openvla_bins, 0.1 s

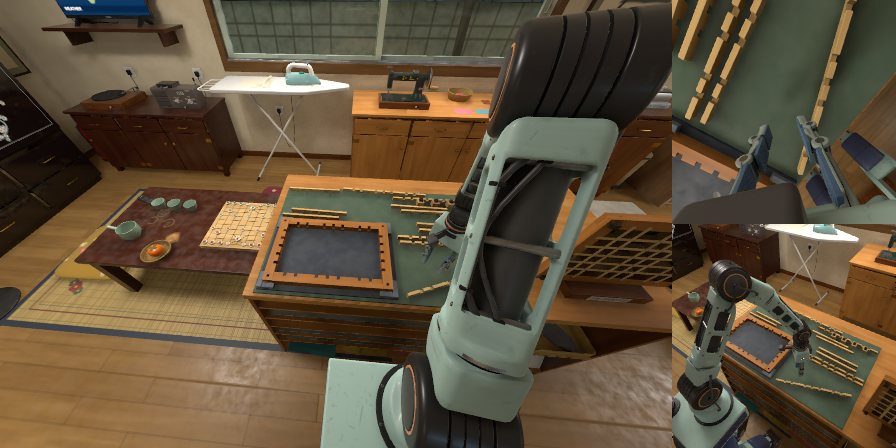R 316 124 722, -1 67 74, 68 55 -48, 42. Base. Head 5 48. Camera 695, 0 -67 -74

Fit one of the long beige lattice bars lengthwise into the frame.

143 132 125 129 143 143 78 128 128 128 128 128
